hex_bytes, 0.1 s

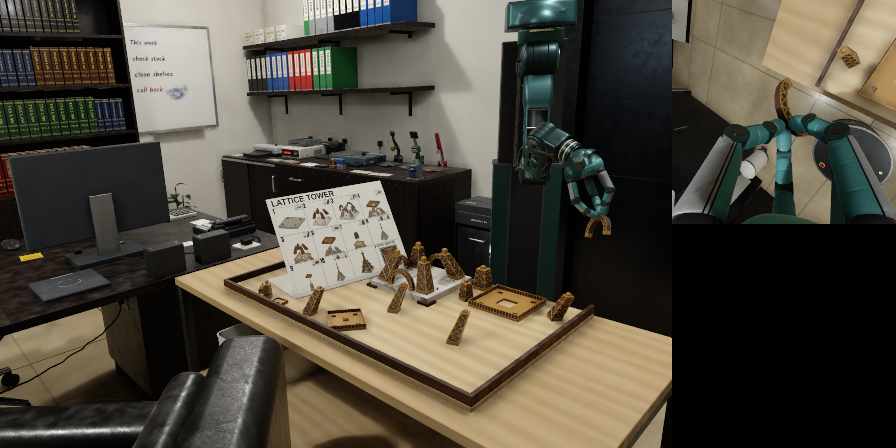R 641 332 1234, 26 89 -38, -50 47 73, 4, tips 0 -7 151, 13 8 152, -7 4 151. Base. Camera 594, -1 26 96, 100 4 0

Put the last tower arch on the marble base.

800800800800800800FFF8008008008008008008008008008B47FB738
